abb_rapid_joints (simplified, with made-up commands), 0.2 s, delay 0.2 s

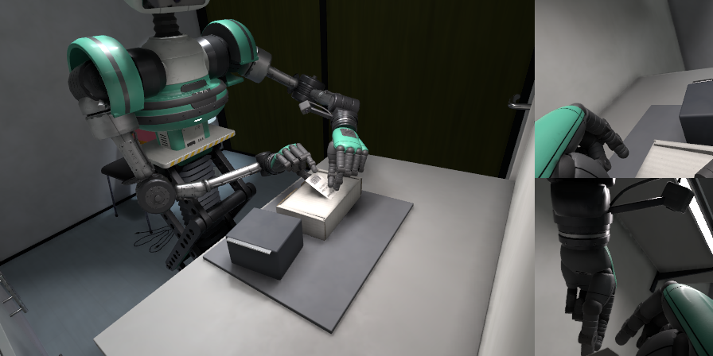R joints 14 2 -67 89 79 88 -89, 432 35 968, 90 -33 -27, 25 -12 96, 7, tips 15 30 125, 15 61 125, 7 44 74, -10 40 66, -21 39 60. L joints 44 43 -51 103 80 -39 -5, 501 18 966, 2 -49 -87, -67 64 -37, 20, tips 15 -22 124, 15 -71 125, 7 -44 74, -10 -40 66, -22 -39 60. Torso joints 305. Base. Camera 794 -521 1321, -60 65 -47, 77 63 -11
T_ROB_R: MoveAbsJ [14.2,1.9,-67.4,89.2,79.2,87.8,-89.2], v10, fine, tool0;
T_ROB_R: g_MoveTo 7.1;
T_ROB_R: Set_thumb [15.1,30.0,124.9];
T_ROB_R: Set_index [15.5,60.6,125.3];
T_ROB_R: Set_middle [6.6,43.5,74.3];
T_ROB_R: Set_ring [-10.0,40.2,66.2];
T_ROB_R: Set_little [-21.2,38.7,60.0];
T_ROB_L: MoveAbsJ [44.4,43.5,-51.1,103.5,80.0,-38.8,-5.0], v10, fine, tool0;
T_ROB_L: g_MoveTo 20.4;
T_ROB_L: Set_thumb [14.7,-22.1,124.1];
T_ROB_L: Set_index [15.0,-71.3,125.1];
T_ROB_L: Set_middle [6.6,-43.7,74.4];
T_ROB_L: Set_ring [-10.1,-39.9,65.9];
T_ROB_L: Set_little [-21.5,-38.8,59.8];
Set_torso [305.2];
Set_base [0.0,0.0,0.0];

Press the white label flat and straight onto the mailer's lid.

T_ROB_R: MoveAbsJ [14.2,1.7,-67.4,87.8,79.1,88.0,-87.9], v30, fine, tool0;
T_ROB_R: g_MoveTo 6.8;
T_ROB_R: Set_thumb [15.4,30.2,124.1];
T_ROB_R: Set_index [15.7,60.5,125.3];
T_ROB_R: Set_middle [6.6,43.6,74.0];
T_ROB_R: Set_ring [-10.1,40.3,66.2];
T_ROB_R: Set_little [-20.9,38.6,60.0];
T_ROB_L: MoveAbsJ [44.4,43.5,-51.1,103.4,80.0,-38.8,-5.1], v10, fine, tool0;
T_ROB_L: g_MoveTo 20.5;
T_ROB_L: Set_thumb [14.9,-22.5,124.0];
T_ROB_L: Set_index [14.8,-71.1,125.1];
T_ROB_L: Set_middle [6.5,-43.9,74.3];
T_ROB_L: Set_little [-21.3,-38.8,59.8];
Set_base [0.1,-0.1,0.0];
